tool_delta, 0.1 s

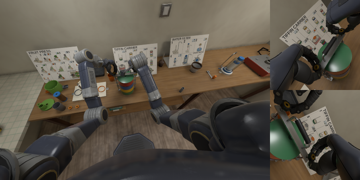R 3 490 490, 26 94 23, -52 -6 85, 20, tips 15 29 124, 24 65 125, 6 63 125, -10 43 56, -22 42 51. L -154 491 462, 20 98 -8, -37 0 -93, 21, tips 15 -28 125, 23 -64 126, 6 -64 124, -10 -43 56, -22 -41 51. Base. Camera 745, 0 84 54, 100 0 0

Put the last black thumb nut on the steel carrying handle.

R500500500500500500485t500508498i499493498m500498499r500500500l501499501 L500500500500500500485t501491497i499506499m500503499r500501500l500500500 B500500500
